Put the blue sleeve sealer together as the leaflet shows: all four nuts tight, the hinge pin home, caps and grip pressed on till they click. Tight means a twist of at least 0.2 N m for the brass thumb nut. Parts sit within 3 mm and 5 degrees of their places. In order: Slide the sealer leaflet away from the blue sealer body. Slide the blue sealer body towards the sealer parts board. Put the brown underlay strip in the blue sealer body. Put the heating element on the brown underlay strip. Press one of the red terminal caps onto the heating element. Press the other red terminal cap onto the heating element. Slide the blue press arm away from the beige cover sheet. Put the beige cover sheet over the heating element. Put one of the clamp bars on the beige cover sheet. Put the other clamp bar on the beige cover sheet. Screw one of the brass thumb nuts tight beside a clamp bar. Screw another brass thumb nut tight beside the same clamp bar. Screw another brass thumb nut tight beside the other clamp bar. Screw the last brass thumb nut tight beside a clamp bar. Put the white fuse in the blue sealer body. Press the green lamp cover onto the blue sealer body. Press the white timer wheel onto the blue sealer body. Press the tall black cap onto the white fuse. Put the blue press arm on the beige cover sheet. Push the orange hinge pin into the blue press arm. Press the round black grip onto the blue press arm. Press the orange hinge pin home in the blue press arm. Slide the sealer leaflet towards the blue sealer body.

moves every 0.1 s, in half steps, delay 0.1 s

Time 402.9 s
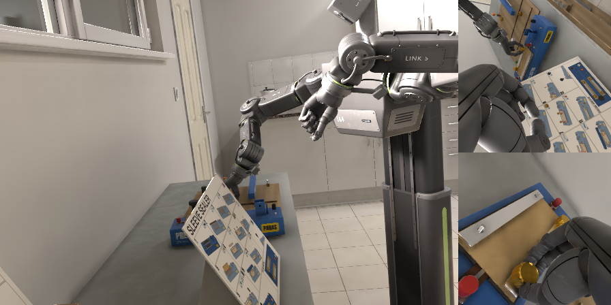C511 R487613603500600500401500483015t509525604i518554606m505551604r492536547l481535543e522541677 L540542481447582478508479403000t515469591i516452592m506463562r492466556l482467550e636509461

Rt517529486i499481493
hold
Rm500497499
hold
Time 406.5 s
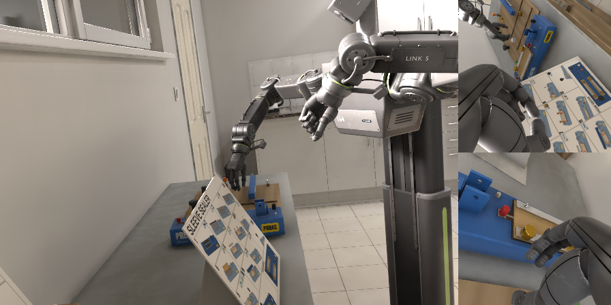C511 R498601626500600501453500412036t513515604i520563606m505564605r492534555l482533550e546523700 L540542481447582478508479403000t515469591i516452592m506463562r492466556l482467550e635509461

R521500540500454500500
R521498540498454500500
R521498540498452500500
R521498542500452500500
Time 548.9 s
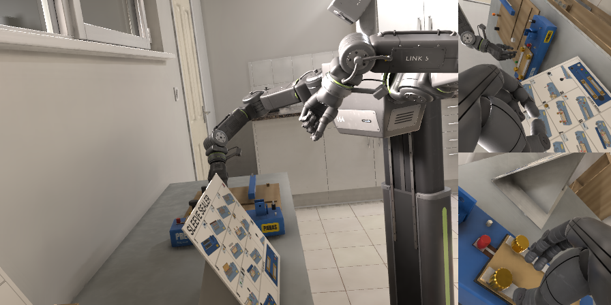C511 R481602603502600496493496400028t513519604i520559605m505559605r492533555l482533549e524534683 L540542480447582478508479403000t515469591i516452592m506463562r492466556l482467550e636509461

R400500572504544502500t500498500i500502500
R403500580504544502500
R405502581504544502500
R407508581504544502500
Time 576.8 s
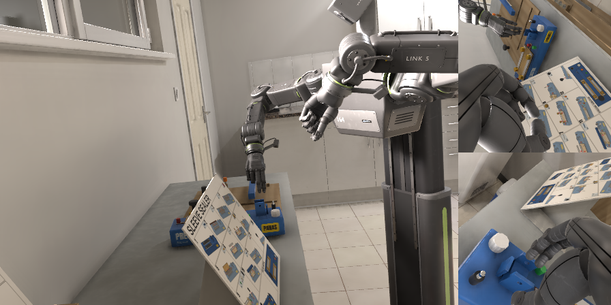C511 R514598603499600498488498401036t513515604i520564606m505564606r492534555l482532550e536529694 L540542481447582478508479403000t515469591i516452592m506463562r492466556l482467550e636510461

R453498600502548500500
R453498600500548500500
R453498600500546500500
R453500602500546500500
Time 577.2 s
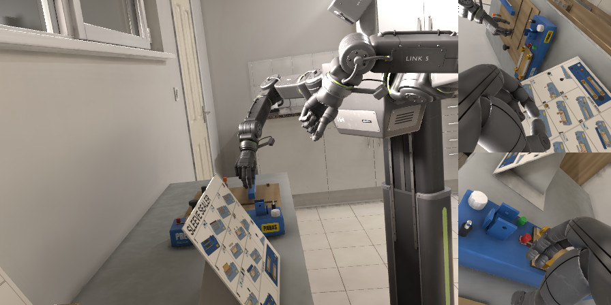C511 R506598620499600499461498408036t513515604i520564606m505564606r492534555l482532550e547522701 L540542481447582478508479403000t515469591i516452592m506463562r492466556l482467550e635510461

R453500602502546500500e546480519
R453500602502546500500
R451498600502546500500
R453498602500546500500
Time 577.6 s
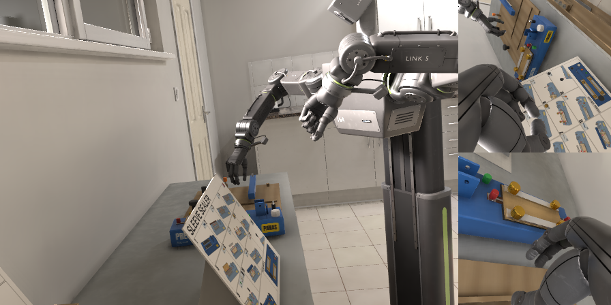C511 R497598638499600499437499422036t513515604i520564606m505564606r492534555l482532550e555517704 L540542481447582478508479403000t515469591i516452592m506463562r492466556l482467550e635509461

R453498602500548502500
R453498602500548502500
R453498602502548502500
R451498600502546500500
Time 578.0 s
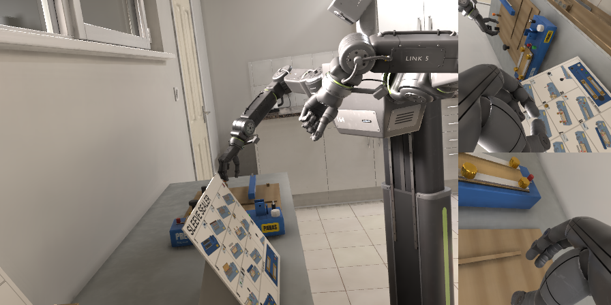C511 R489598655499600499418498443036t513515604i520564606m505564606r492534555l482532550e560515705 L540542481447582478508479403000t515469591i516452592m506463562r492466556l482467550e635509461

R451498600502546500500e504504502
R451498600500546500500e502512502
R453498602500546500500e498512500
R453498602500546500500
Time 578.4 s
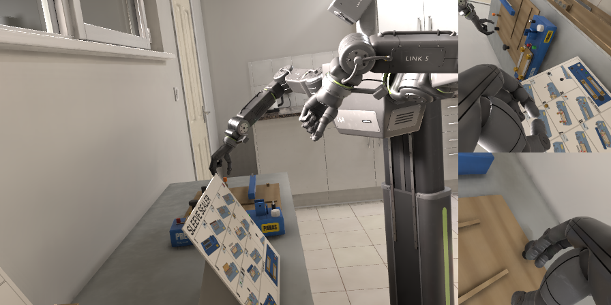C511 R480598673499600499405499468036t513515604i520564606m505564606r492534555l482532550e561515706 L540542481447582478508479403000t515469591i516452592m506463562r492466556l482467550e635510461

R453498602502548500500
R451498600502548502500
R451498600502548502500
R451498600502546502500
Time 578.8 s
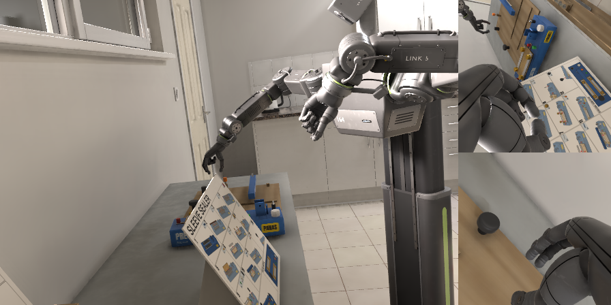C511 R472598691500600499400500496036t513515604i520564606m505564606r492534555l482532550e559517705 L540542481447582478508479403000t515469591i516452592m506463562r492466556l482467550e635510461

R453498600502546500500
R453498600502546500500
R453502600502546500500
R453512596502546500500
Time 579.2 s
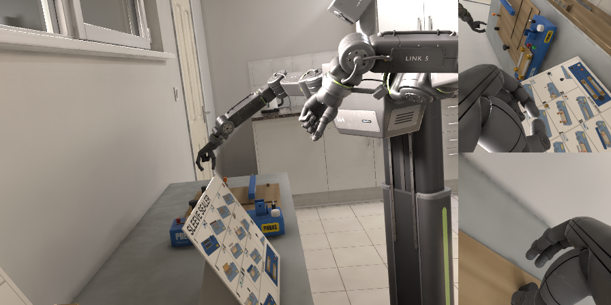C511 R463598708500600499403500523036t513515604i520564606m505564606r492534555l482532550e553519703 L540542481447582478508479403000t515469591i516452592m506463562r492466556l482467550e635510461

R461536579502538500500
R472560556502528502500
R485568530502516502500
R493558513
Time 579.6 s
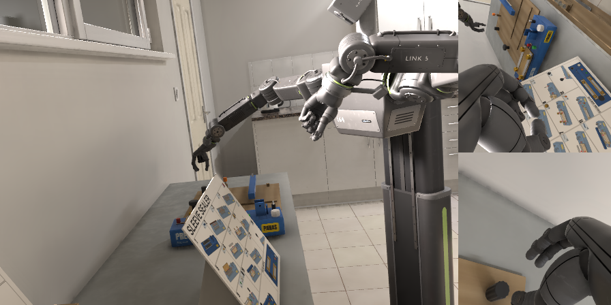C511 R456603723500600499411501546036t513515604i520564606m505564606r492534555l482532550e543525698 L540542481447582478508479403000t515469591i516452592m506463562r492466556l482467550e635510461

R498536502
hold
hold
hold
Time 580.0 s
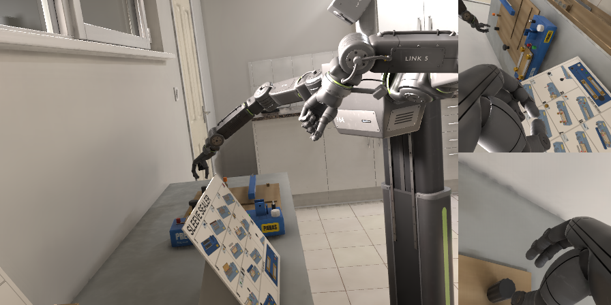C511 R455611724500600500413500548036t513515604i520564606m505564606r492534555l482532550e538529695 L540542481447582478508479403000t515469591i516452592m506463562r492466556l482467550e635510461

hold
hold
R504514500
R506530499
R508550499
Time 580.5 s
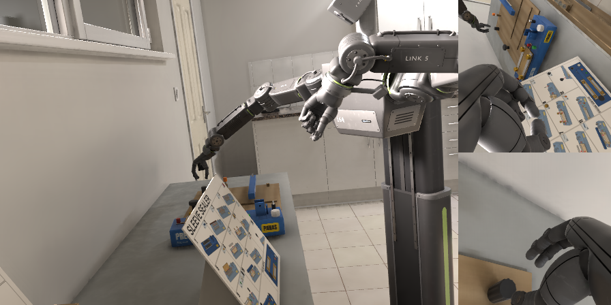C511 R455611724500600500412500548036t513515604i520564606m505564606r492534555l482532550e538530695 L540542481447582478508479403000t515469591i516452592m506463562r492466556l482467550e635510461

R506560501t500503500i500496500m500497500
R504556502t500505500i500494500m500494500
R504542502t500505500
R504522502t500505500i500494500m500494500
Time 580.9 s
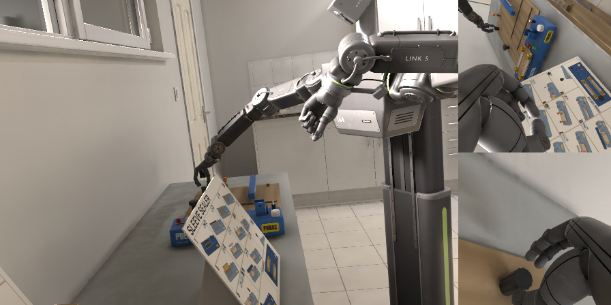C511 R456621724500600500412500548032t513517604i520561606m505561606r492534555l482532550e534535692 L540542481447582478508479403000t515469591i516452592m506463562r492466556l482467550e635510461

Rt500504500i500494500m500494500
Rt500504500i500494500m500494500
Rt500504500i500494500m500494500
Rt500499500i500499500m500494500
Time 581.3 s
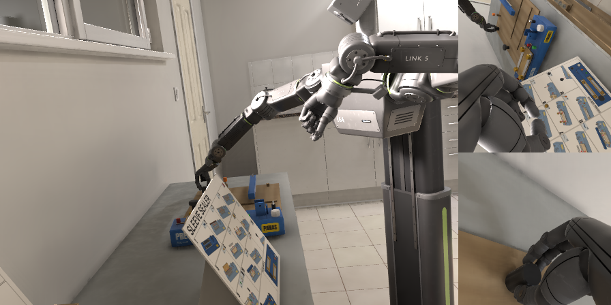C511 R456624724500600500412500548020t513521605i520555606m505554606r492534555l482532550e534538690 L540542481447582478508479403000t515469591i516452592m506463562r492466556l482467550e636510461

Rt500505499i499496499m500498499
Rt501511497i499494498m500497497r500501498l500501499
Rt501512497i499495498r500500497l501500498
hold
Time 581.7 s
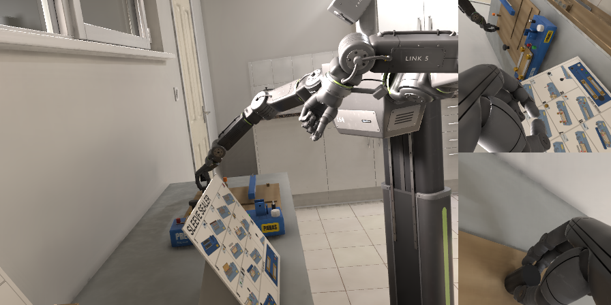C511 R456624724500600500412500548019t512521605i520553606m505552606r492534555l482533550e534538690 L540542481447582478508479403000t515469591i516452592m506463562r492466556l482467550e635510461

Rt501511497i499494498m500495498r500500498l501500498
Ri499493498r500500498l500500498
Rr500500498l500500498
R502496498
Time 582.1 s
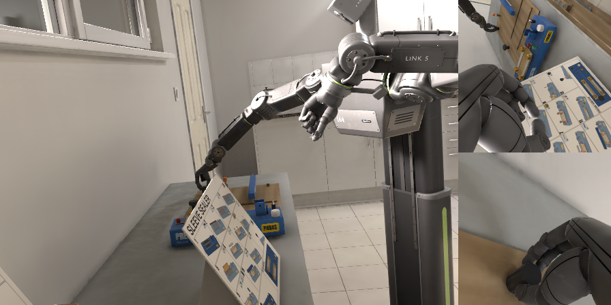C511 R456624724500600500412500548018t512523604i520553606m505552605r492534551l483533547e534538690 L540542481447582478508479403000t515469591i516452592m506463562r492466556l482467550e635510461

Rt501512497r500500498l500500498
Ri499493498r500500498
Rt502512497i499492498
Rr499501498l500501499
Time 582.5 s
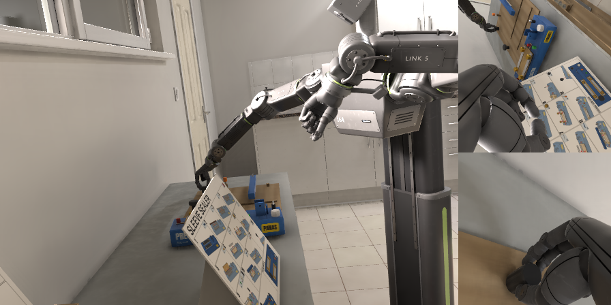C511 R456624724500600500413500548018t512523604i520553606m505552605r492533549l482533545e534537690 L540542481447582478508479403000t515469591i516452592m506463562r492466556l482467550e635510461

Rt502513497m500494499
R502490500l500501499
R502474500m500494498r500501499l500501499
R502448500t502514496
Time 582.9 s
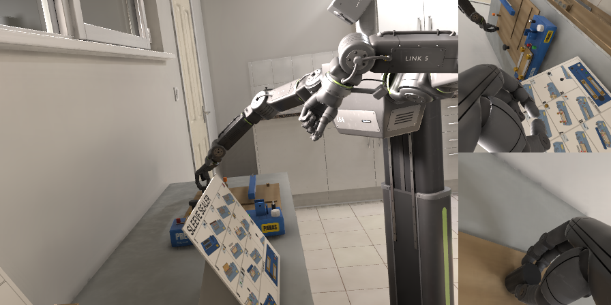C511 R456623724500600500412500548017t513523604i521553606m505552606r491534548l482534544e534537691 L540542481447582478508479403000t515469591i516452592m506463562r492466556l482467550e635510461

R504420500i498492497r500501499
R507398493500496500500r500501500
R514384482500490500500t502515496i498491497l500501500
R524396463498478500500
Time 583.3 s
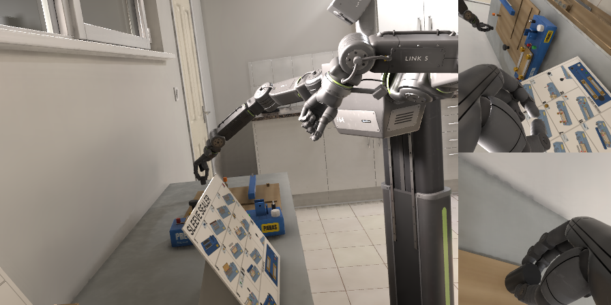C511 R456610724500600501412499547017t513523604i520553605m505552605r492535547l482535543e538530695 L540542481447582478508479403000t515469591i516452592m506463562r492466556l482467550e635510461

R534426442498466500500
R542460425498456500500e562472529 Le498498500
R545484416500452498500
R547494416498452498500
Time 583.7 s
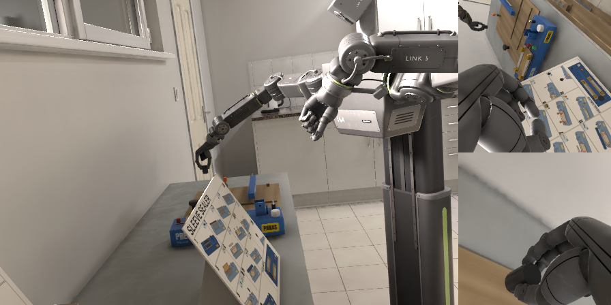C511 R461598714499600501404499529017t513523604i520553605m505552605r492536547l482535543e549521702 L540542481447582478508479403000t515469591i516452592m506463562r492466556l482467550e635509461

R549498416498452498500
R549500418498452500500
R549500416498452500500
R549500416498452500500
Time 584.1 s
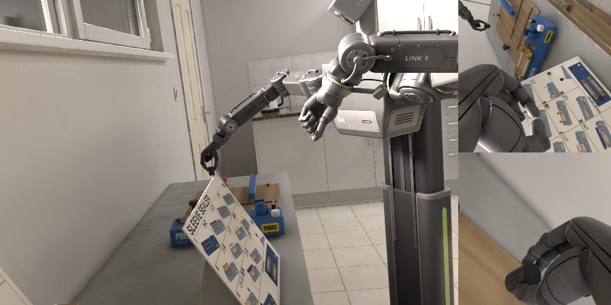C511 R469598700499600501400499501017t513523604i520553605m505552605r492536547l482535543e557518705 L540542481447582478508479403000t515469591i516452592m506463562r492466556l482467550e635509461

R549500416498450498500
R547500416500450498500
R547500416500450498500e521502506
R547500416500452500500
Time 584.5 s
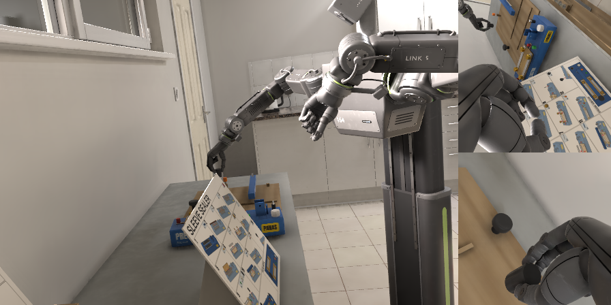C511 R477598686500600501404500473017t513523604i520553605m505552605r492536547l482535543e561516706 L540542481447582478508479403000t515469591i516452592m506463562r492466556l482467550e635509461

R547500416498452500500
R549500416498452498500
R547500416498452498500
R547500416498452498500
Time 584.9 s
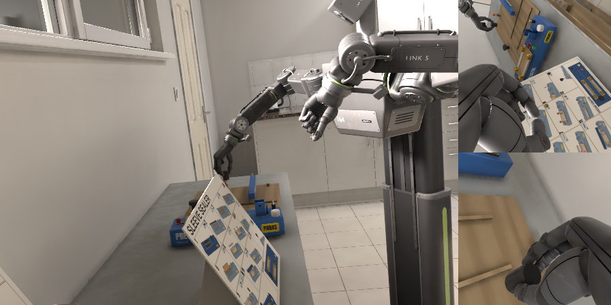C511 R485598672499600501415500447017t513523604i520553605m505552605r492536547l482535543e564516707 L540542481447582478508479403000t515469591i516452592m506463562r492466556l482467550e635509461

R547500416498450500500
R549500416498450500500
R549500416500450500500
R547500416500452498500
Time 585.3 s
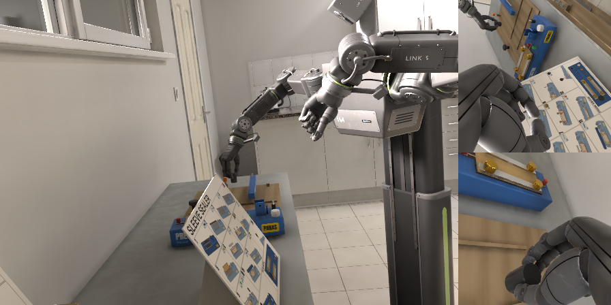C511 R493598658499600501434500425017t513523604i520553605m505552605r492536547l482535543e564517707 L540542481447582478508479403000t515469591i516452592m506463562r492466556l482467550e635509461

R547498416500452498500
R547498418498452498500
R547500418498452500500
R547500420498452500500
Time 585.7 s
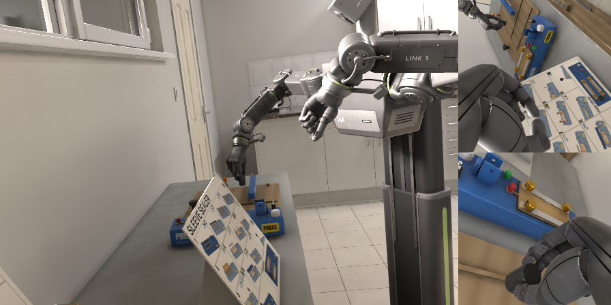C511 R500598644499600501458500409017t513523604i520553605m505552605r492536547l482535543e560518706 L540542481447582478508479403000t515469591i516452592m506463562r492466556l482467550e635509461

R547500418500452500500
R547498418500452498500
R545498420500452498500
R545498420500454498500
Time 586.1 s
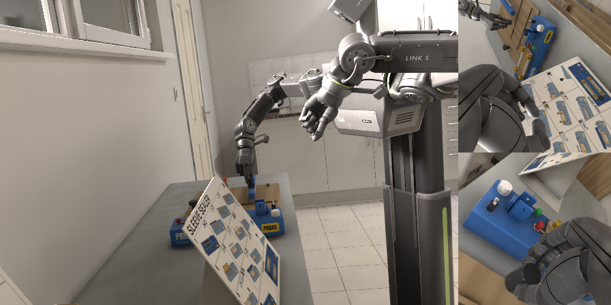C511 R508598629499600500486500401017t513523604i520553605m505552605r492536547l482535543e553520703 L540542481447582478508479403000t515469591i516452592m506463562r492466556l482467550e635509461

R545500420500454500500
R547500418500452500500
R547498418498452500500
R545498422498454500500
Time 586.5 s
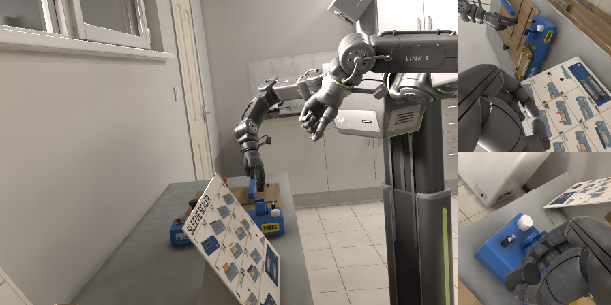C511 R516598615500600501515501401017t513523604i520553605m505552605r492536547l482535543e543524699 L540542481447582478508479403000t515469591i516452592m506463562r492466556l482467550e635509461

R542498429498458500500e434518451
R535504440500464500500e440514455
R525510457500474500500e453510461
R517514476500484500500e473514475
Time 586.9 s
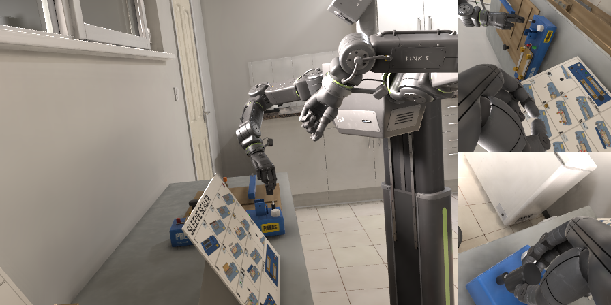C511 R523598603499600500538500408017t513523604i520553605m505552605r492536547l482535543e532528691 L540542480447582478508479403000t515469591i516452592m506463562r492466556l482467550e636509461

R509508489
hold
hold
hold
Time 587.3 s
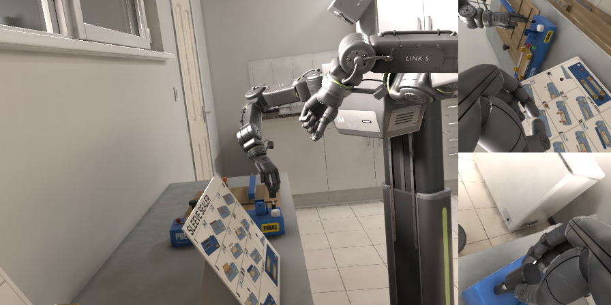C511 R524600601499600500543500410017t513523604i520553605m505552605r492536547l482535543e528530688 L540542481447582478508479403000t515469591i516452592m506463562r492466556l482467550e636509461

hold
hold
hold
R500500504
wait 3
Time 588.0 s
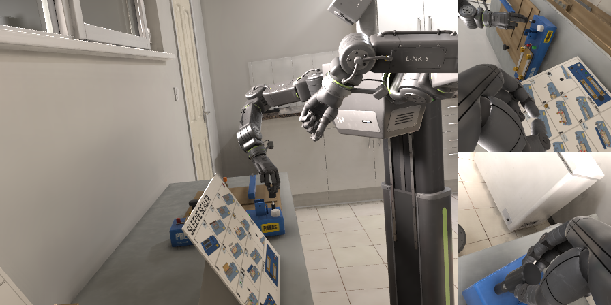C511 R524600601499600500543500410017t513523604i520553605m505552605r492536547l482535543e529530688 L540542481447582478508479403000t515469591i516452592m506463562r492466556l482467550e636509461

hold
R502508500i499492498
R500522498
R500530498
R500530498
